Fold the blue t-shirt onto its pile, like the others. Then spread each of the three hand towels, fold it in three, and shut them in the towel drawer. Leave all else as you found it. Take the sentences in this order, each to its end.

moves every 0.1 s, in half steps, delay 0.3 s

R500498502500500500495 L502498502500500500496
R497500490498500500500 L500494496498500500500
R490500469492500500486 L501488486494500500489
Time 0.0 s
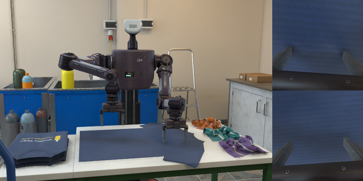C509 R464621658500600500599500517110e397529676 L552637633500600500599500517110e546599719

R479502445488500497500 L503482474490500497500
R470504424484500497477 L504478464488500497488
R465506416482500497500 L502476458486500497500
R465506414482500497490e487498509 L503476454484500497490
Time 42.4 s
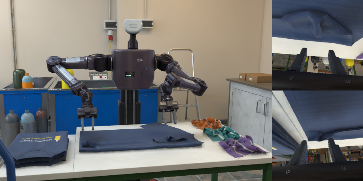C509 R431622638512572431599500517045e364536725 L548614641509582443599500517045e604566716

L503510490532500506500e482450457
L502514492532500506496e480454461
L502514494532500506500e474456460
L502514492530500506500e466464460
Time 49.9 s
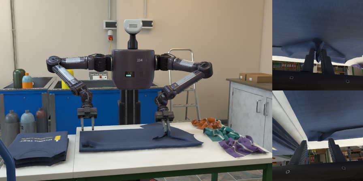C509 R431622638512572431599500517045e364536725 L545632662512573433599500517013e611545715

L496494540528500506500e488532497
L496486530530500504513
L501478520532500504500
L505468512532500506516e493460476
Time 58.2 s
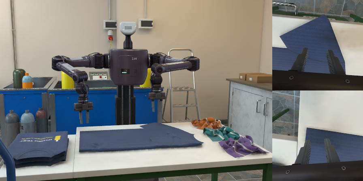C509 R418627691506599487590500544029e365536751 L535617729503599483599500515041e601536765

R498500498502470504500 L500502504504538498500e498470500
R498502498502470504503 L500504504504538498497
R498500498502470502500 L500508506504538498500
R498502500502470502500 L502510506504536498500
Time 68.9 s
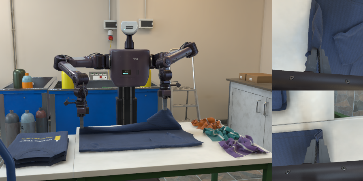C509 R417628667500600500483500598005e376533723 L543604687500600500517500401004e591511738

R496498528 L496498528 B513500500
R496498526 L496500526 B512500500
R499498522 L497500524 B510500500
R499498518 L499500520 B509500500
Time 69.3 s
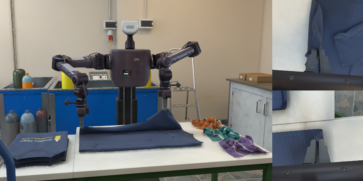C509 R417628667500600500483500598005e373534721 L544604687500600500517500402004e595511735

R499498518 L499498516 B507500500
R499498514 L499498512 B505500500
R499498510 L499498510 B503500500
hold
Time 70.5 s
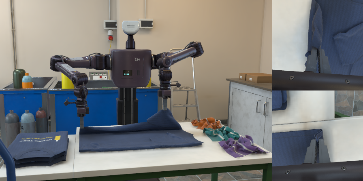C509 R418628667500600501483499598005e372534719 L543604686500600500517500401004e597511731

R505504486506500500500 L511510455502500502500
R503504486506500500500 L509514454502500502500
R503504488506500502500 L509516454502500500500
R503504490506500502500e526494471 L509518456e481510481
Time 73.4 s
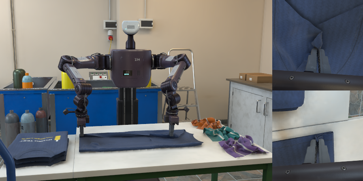C509 R419636658496597523484476596005e391533700 L549634651498600508517508402004e572531710

hold
hold
R502496502500500500500
hold
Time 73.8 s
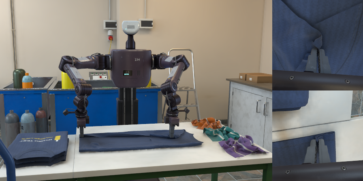C509 R419637657496597524484476596005e392534699 L550636649498600508517509402004e569532709

hold
hold
L500500502
R502498496498500500500 L502500496498500500500
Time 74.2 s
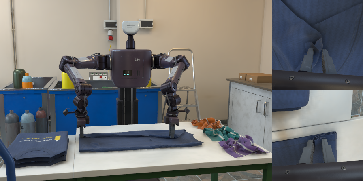C509 R419637656496597524484476596018e393534699 L550636649498600508517508402018e570532709

R505500488494500500500 L505500488496500500500
R509502479492500500500 L507500476494500500500e481522491
R512502475490500499500 L508500470492500498500
R512500471490500497500 L508500470490500497500
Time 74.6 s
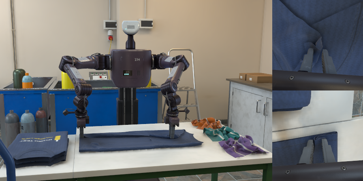C509 R419637655496598522483478596018e393534699 L550636648499600507517507402018e569533709

R510500471490500497500 L506500470490500499500
R508500470490500499500 L508498470492500500500
R508498470492500500500 L508498468494500498500
R508498468492500498500 L508498470494500498500
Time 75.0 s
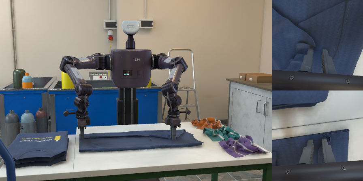C509 R422638648498599515483485597018e394534698 L551636640500600501517501401018e566536708

R508498468492500498500 L506500470494500500500
R508498468492500500500 L508498470494500500500
R510496469492500500503 L506496472492500500503
R510492473492500500500 L508490474490500499500
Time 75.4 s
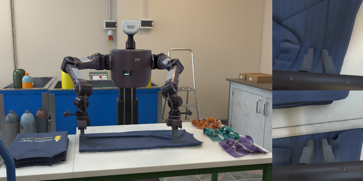C509 R423638641499600509483491598018e397535696 L553636632501600497517497402018e558540707

R511486477492500500507 L509486481490500497507
R511476485492500500500 L509476488492500498500
R508468492 L510470499
R508466498498500500500 L512466505496500500500
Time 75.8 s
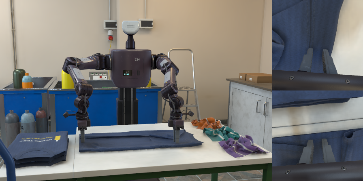C509 R425637634499600504483496598025e400535694 L554635625502600491517491402025e552543706

R510466501498500500504 L510466507496500500504
R508464500498500500500e502480498 L510466507
R506466502498500500500 L508470506498500500500
R504476502 L506478506
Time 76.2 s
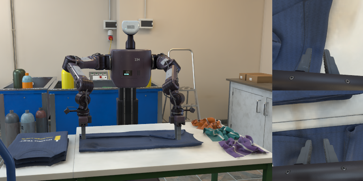C509 R426630632500600501483499599029e399532695 L556628624502599487517487402029e557537706

R502484502 L506484506498500500500
R502492504
R502496504
L502498508
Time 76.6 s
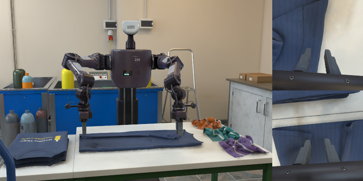C509 R427625632500600500483500599029e398529696 L557623623502599486516486402029e560534707

hold
hold
hold
hold
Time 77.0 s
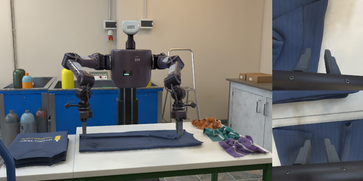C509 R427624632500600500483500599029e398529696 L557623624502599486517486402029e561533707

R502498504 L502500508
hold
L504498508
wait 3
R517496511498508498503 L494498508500508498503
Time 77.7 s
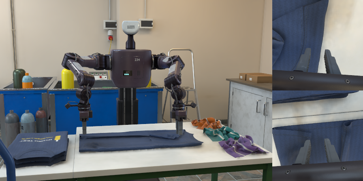C509 R427624632500600500483500599029e398529696 L557623624502599486517486402029e562533707

R537496522498516498504 L486498507500516494504
R556494531500524496500 L478496507501524490500
R568494536500532496504 L474496506501530488506
R574494536498534496500 L472498506499532488500e474508496
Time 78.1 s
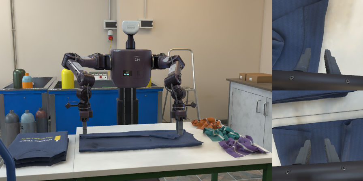C509 R430624633501600500487501599029e397529696 L556623624503599486512486402029e561532707

R576494537498534496500 L472498506499532488500e476512499
R576494539500534496500 L473498508501532486500e470508498
R574496538500532496503 L472496506501532486503e470506494
R572494536500532494500 L470494504499532488500
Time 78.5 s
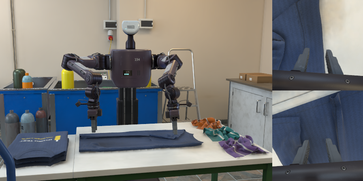C509 R444623640503600498511501599035e398530696 L550622624508598484489485402035e557532706

R572494538500534494500 L470496506501532488500
R576494539498534496500e533502486 L472496504501532486500
R574494536498534496504e539488484 L472494504499532486504e476506497
R574494536500534496500e539492482 L472496504499532488500
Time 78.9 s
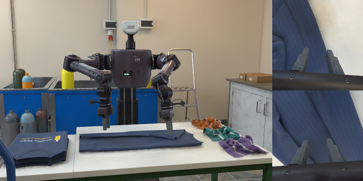C509 R460623648506600497535500594038e401533694 L543622625514597482464488408038e553531706

R574496538500534496500e541504484 L474498506501532488500e484506497
R574494536498534494500 L470494502501532488500
R572494536498532494503 L468496504501532488503
R572494536500532496500 L468494504501532488500
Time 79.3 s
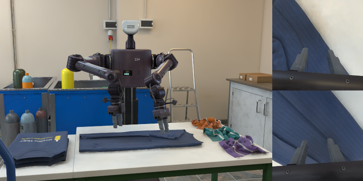C509 R477622656508600495558499581042e409532690 L536622625519596478441493419042e550530706

R568496536500532496500 L472496504501530488500
R552496527498526496500 L480496503499524490500
R533496518500516498500 L488498503498516494500
R515498511
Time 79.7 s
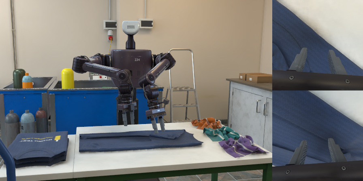C509 R493621663510599492577497564045e418535688 L529621625522594473423500436045e545528706

hold
L500498504500500500500
R500498502
hold
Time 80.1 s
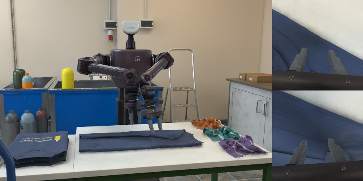C509 R499621666510599491583497556045e422535687 L527621625523593471417503444045e544528706

hold
L502498502
L502498500
hold
hold
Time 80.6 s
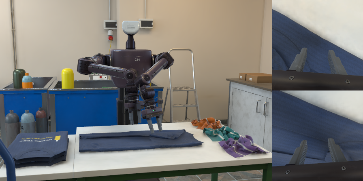C509 R499620666510599491583496556045e422535687 L527621624523593471417503444045e544528706

hold
Le498514498
Le502524498
hold
Le494518500
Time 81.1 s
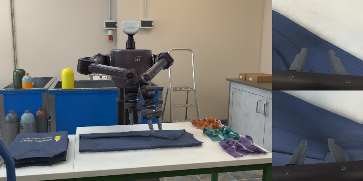C509 R499620666510599491583496556045e422535687 L526621624523593471417503444045e544529705

hold
hold
hold
hold
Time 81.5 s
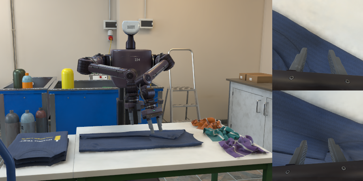C509 R499620666510599491583496556045e422535687 L527621624523593471417503444045e545531705

B501499498
B503495488
B506488473
B508482457
B511476445
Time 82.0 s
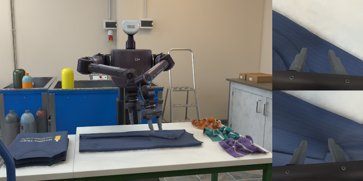C509 R498620666510599491583497556045e420535687 L526621624523593471417503445045e543531704

B512472436
B513470432
B513471431
B512472435
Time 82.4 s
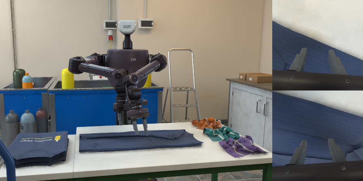C509 R473621660509599489590497543045e395535693 L494621615519593468410503457045e520531690

B511476443
B509481455
B506487469
B503493485
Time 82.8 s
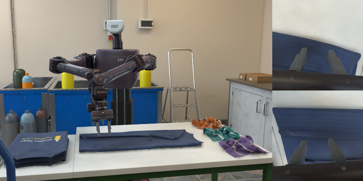C509 R435621658507599488597496524045e367535706 L447621610512593465403504476045e489531679

hold
hold
hold
hold
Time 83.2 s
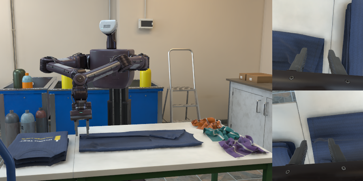C509 R420621660506599487599496517045e360535711 L428621610510593464401504484045e480530676

hold
hold
hold
hold
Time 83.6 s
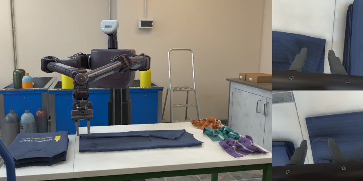C509 R421620660506599487599497517045e360535711 L429621610509593464401503484045e480531676

hold
Le498522501
Le503534497
L503500503
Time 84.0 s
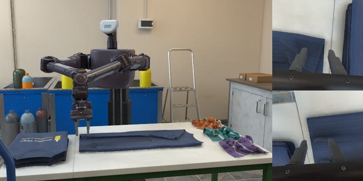C509 R421620660506599487599496517045e360535711 L429621610509593464401503484045e480531676

hold
Re503502497 Le504544500
Le511558500
Le505544502
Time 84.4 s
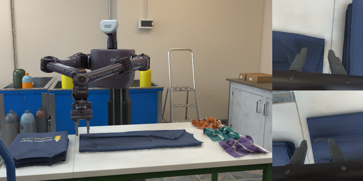C509 R421621660506599487599496517045e360535711 L429621610509593464401503484045e481534676

Le501532504
Le500532504
Le500526504
Le500530506
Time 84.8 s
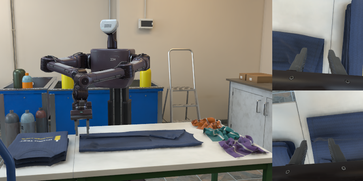C509 R421621660506599487599497517045e360535711 L429621610509593464401503484045e484544675

Le500530506
Le500528506
Le499530509
Le500534511
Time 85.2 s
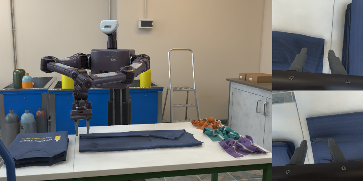C509 R421620660506599487599496517045e360535711 L429621610509593464401503484045e485551676

Le500532511
Le500532511
R501500502 L501500504e501532513
R501514502499500498500 L503514501499500498500e500526511
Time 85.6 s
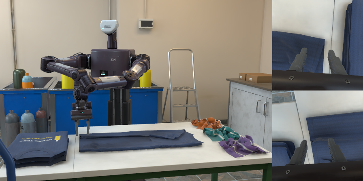C509 R421620660506599487599496517045e360535711 L429621610509593464401503484045e486558678

R499534503500500496500 L504530499499500496500e495514508
R495554504500500496500 L503548497500500496500e490504506
R496564501500500494500 L501560497502500493500
R496554501500500494500 L501552497
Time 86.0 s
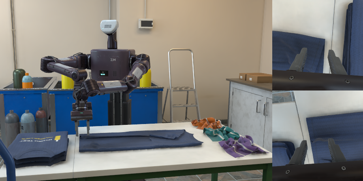C509 R421623660507599487598495517045e359537711 L429623610510593464401504484045e486564680

R497534503 L504532499499500496500
R501518502 L503516501
R503512503 L503508503
R503512503 L503510503
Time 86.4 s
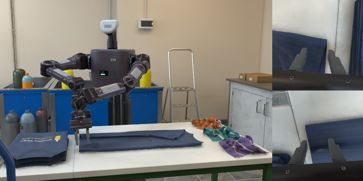C509 R420635660511599488598491517045e358543713 L429635608514592465402509484045e483564682

R503514501 L503514503
R500510500 L501512504
R501506502 L503506503
L504502505
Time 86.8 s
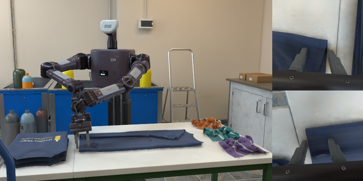C509 R420639660511599488598491517045e359545713 L429638608515592464402509484045e482564682

hold
hold
R501502502502500499496 L504502505502500499496
R503502503501500497490 L506502504502500499490
